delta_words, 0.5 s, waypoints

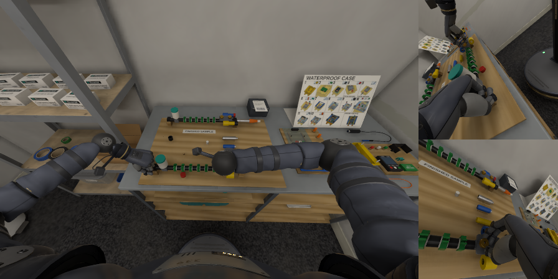R 72 547 311, 0 100 1, 41 -1 91, 7, tips 7 37 122, 24 61 125, 6 56 123, -10 42 58, -22 42 52. L -277 590 305, 2 100 2, -100 2 2, 0, tips 35 -65 102, 20 -42 64, 6 -40 64, -10 -37 59, -22 -37 55. Base. Head 2 50. Camera 631, 0 76 64, 100 0 0

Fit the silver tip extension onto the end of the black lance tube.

R left 2 up 15 away 11 ccw 1 open 28t508485502i500510500m501515502r500498506l501498506 L left 2 down 10 near 1 tipnear 1 tipleft 1t500499500i500500500m499498503r500500500l501500500 E501500
